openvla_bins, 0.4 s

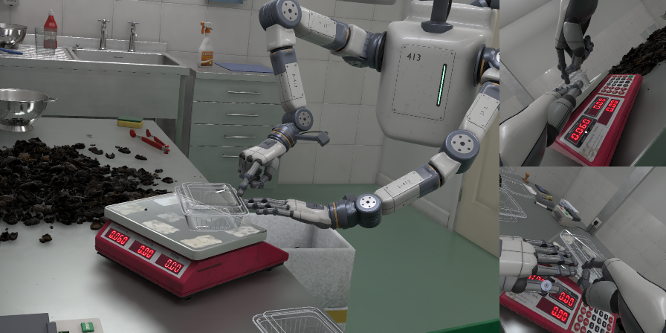R 8 65 1627, -28 96 5, -62 -14 -77, 0, tips 33 78 95, 29 111 121, 5 41 64, -10 37 59, -22 37 54. L 52 159 1583, -69 70 21, 73 67 15, 28, tips 55 -104 75, 26 -140 101, 5 -152 103, -18 -145 97, -40 -122 85. Camera 1434, 10 -96 -26

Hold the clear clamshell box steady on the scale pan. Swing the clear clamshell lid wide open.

127 128 128 128 128 128 0 128 128 128 128 127 128 128 128 128 128 128 128 128 128 128 128 121 125 128 128 128 72 128 128 128 128 128 128 128 129 128 128 128 128 128 128 128
